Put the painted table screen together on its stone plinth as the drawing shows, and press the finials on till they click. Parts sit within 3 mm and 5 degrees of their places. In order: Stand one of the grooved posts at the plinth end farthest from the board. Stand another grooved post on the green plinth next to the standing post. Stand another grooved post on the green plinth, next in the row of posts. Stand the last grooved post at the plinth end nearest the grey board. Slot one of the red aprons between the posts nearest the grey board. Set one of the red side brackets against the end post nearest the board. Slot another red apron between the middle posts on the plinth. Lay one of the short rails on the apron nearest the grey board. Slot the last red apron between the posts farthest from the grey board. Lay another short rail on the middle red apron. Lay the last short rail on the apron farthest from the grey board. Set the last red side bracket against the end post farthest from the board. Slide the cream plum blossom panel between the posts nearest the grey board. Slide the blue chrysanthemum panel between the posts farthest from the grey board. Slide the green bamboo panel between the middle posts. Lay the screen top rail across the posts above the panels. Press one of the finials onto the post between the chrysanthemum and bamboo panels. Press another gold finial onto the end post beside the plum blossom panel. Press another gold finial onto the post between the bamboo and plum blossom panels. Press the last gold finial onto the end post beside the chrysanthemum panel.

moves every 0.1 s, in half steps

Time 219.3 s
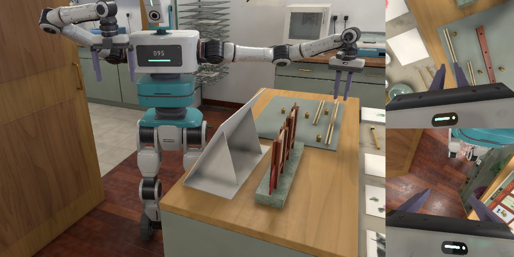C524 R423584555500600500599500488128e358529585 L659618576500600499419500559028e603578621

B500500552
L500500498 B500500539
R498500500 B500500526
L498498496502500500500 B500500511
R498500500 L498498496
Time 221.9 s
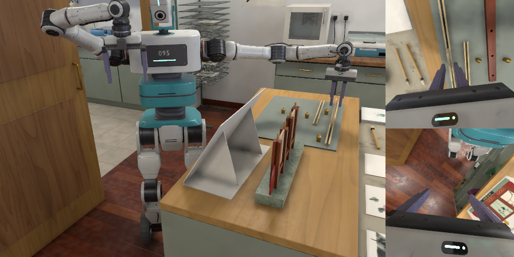C524 R436584549500600500600500504128e365529572 L670639607500600500410500545028e603581640

L500514498e496506504
L500504500
hold
hold
hold
hold
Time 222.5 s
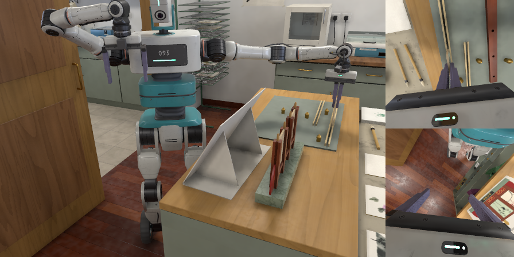C524 R436584549500600500600500504128e365529572 L670640607500600500410500545005e603581640

L498462498
L495428491
L483424466
L470436441
L462448422
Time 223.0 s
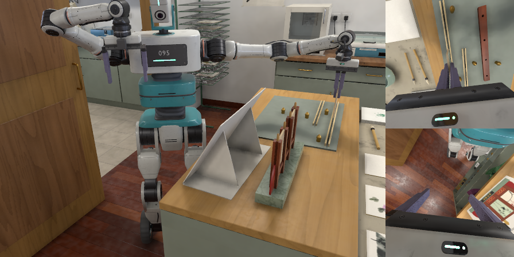C524 R436584549500600500600500504128e365529572 L665623597500600500410500545005e604577637

L456458415
L452462417
L452462417498500500500
L450462417
L448462416
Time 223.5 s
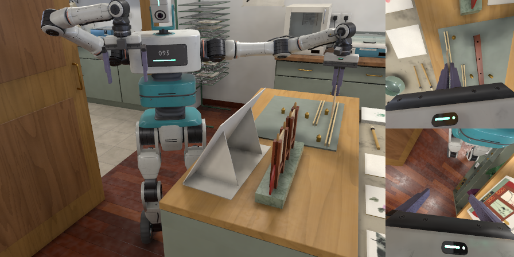C524 R436584549500600500600500504128e365529572 L652613574500600500410500545005e605571628

L446460418
L446460420
L444460422
L441462424e491464453
L439462424
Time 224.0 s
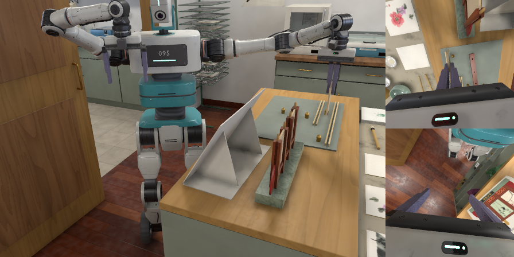C524 R436585549500600500600500504128e365529572 L636602552500600500410500545005e604563615

L439458426
L437462427
L437462427
L435460429
L431460431
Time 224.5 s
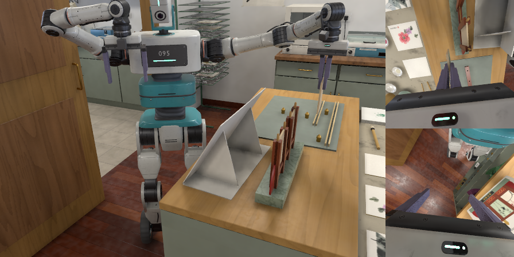C524 R436584549500600500600500504128e365529572 L618591532500600500410500545005e598553600

L428460435
L428462436
L428462436
L426460436
L426460440
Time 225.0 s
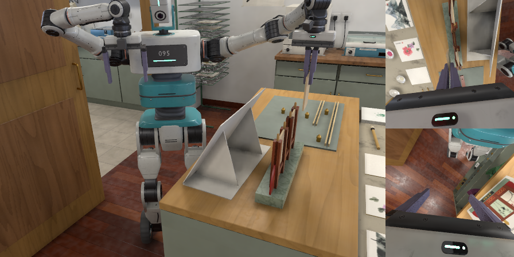C524 R436584549500600500600500504128e365529572 L598580514500600500410500545005e585545583

L423464442
L425476446
L432492453
L459512470
L483526486
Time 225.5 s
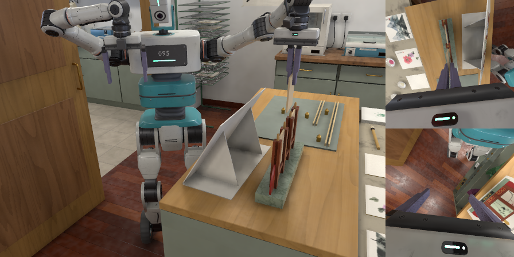C524 R436584549500600500600500504128e365529572 L581578503501600500411500545005e571541570

L496524496
L500514500
L500506500
L500502500
hold
hold
